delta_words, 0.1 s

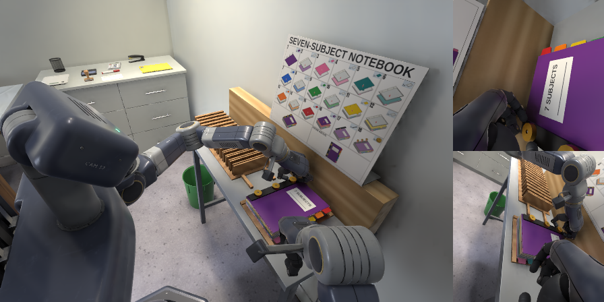R 127 479 263, 0 100 0, -1 0 100, 19, tips 17 24 106, 17 70 108, 6 44 74, -10 41 66, -21 39 60. L 225 547 566, 8 94 33, -97 1 23, 19, tips 17 -23 106, 17 -70 108, 6 -44 74, -10 -41 65, -21 -40 59. Base. Camera 594, 0 60 80, 100 1 0

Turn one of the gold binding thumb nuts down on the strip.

R right 0 close 1t500500500i500500500m500500500l500500500 L away 1 tipaway 0 close 1t500498500i500502500m500500500r500500500l500500501 B500500500
